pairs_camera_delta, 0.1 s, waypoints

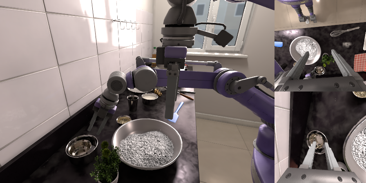R -180 162 599, -45 82 34, 89 44 12, 29. L 84 30 348, 1 92 40, -32 38 -87, 80. Camera 499, -1 -92 -40

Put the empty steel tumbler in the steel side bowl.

R: position x=+14 y=-10 z=+15 rotation rx=-2.4 ry=+5.4 rz=+3.4 grip=+22 | L: position x=+1 y=-1 z=+1
